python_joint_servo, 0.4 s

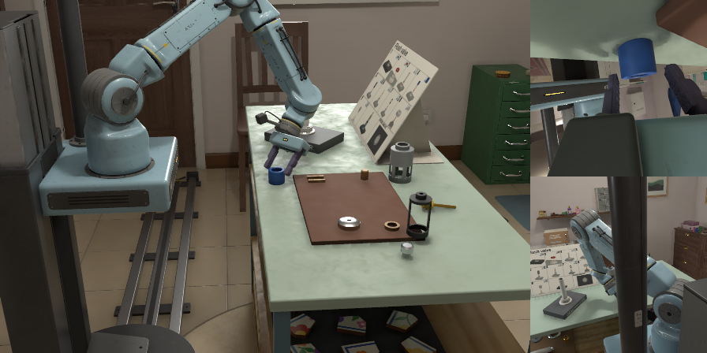R joints -37 55 -27 109 -16 68 -51, 430 57 42, -50 -45 -74, 68 -73 0, 58. Torso joints 537. Base. Camera 328 -1369 612, 6 92 -39, 100 -7 -1
arm.servo_j([-0.643, 0.956, -0.474, 1.898, -0.280, 1.194, -0.893])
arm.gripper.move(0.058)
torso.move(0.537)
base.move(0.000, 0.000, 0.000)

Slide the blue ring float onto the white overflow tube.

arm.servo_j([-0.628, 0.990, -0.464, 1.885, -0.264, 1.164, -0.883])
